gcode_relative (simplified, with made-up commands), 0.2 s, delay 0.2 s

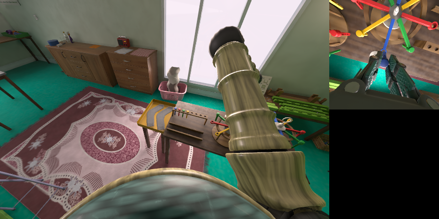R 699 -685 253, 0 0 -100, 47 88 0, 20. Base. Head -8 46. Camera 130 -12 871, 69 -10 -72, -14 -99 0

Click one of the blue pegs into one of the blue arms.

G91 G1 X0.4 Y-1.4 Z-4.7 A0.0 B0.0 C0.0 S0.0
